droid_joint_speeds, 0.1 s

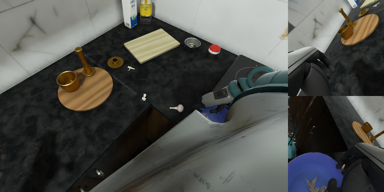R joints -50 23 48 131 -99 78 114, 160 -390 70, -2 -3 -100, 66 75 -4, 15, tips 17 26 106, 17 68 108, 7 44 74. L joints 45 80 -71 133 25 -37 53, 395 257 121, 16 -7 -98, -88 43 -18, 18, tips 17 -24 106, 17 -70 108, 6 -44 74. Torso joints 361. Base. Head -37 57. Camera 106 -42 584, 43 -32 -84, -60 -80 0

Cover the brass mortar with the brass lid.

[0.64, 0.45, -0.53, -0.03, -0.34, -0.03, 0.77, 0.79, -0.001, -0.024, 0.000, -0.001, 0.020, 0.000, 0.000, 0.000, 0.000, 0.00, 0.01, 0.00, 0.00, -0.01, 0.01, 0.01, 0.81, 0.000, 0.000, 0.000, 0.000, 0.000, 0.000, 0.000, 0.000, 0.000, 0.000, 0.000, 0.000, 0.00, 0.00, 0.00]
